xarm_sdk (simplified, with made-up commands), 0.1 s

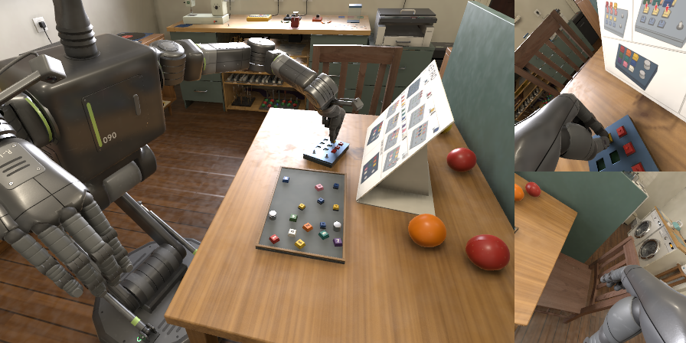R 409 -294 289, 0 0 -100, 100 0 0, 96, tips 15 -12 123, 21 106 124, 4 106 125, -13 107 122, -28 104 102. L 473 491 42, 1 0 -100, -8 -100 0, 0, tips 14 -40 125, 16 -52 126, 7 -44 73, -10 -40 65, -22 -39 59. Camera 704 -387 560, -42 68 -60, 87 50 -4
right.set_servo_cartesian([408.8, -294.2, 289.4, -180.0, -0.1, 90.0])
right.set_gripper_position(850)
right.move_thumb(14.9, -12.0, 123.1)
right.move_index(21.1, 105.6, 124.2)
right.move_middle(3.9, 106.3, 125.3)
right.move_ring(-12.5, 106.7, 121.6)
right.move_little(-28.1, 104.4, 102.2)
left.set_servo_cartesian([472.9, 491.2, 41.9, -179.8, -0.4, -4.8])
left.set_gripper_position(0)
left.move_thumb(13.9, -40.3, 124.7)
left.move_index(16.4, -52.2, 125.8)
left.move_middle(6.5, -44.1, 72.9)
left.move_ring(-10.1, -40.2, 64.8)
left.move_little(-21.5, -38.9, 58.7)

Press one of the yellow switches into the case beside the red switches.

right.set_servo_cartesian([408.5, -294.6, 289.3, -179.9, 0.0, 90.0])
left.set_servo_cartesian([471.3, 492.9, 31.0, -179.9, 0.0, -4.8])
left.set_gripper_position(1)
left.move_thumb(15.6, -44.0, 123.9)
left.move_index(16.5, -50.4, 125.8)
left.move_middle(6.5, -44.0, 71.8)
left.move_ring(-10.1, -40.2, 63.6)
left.move_little(-21.3, -38.9, 58.5)
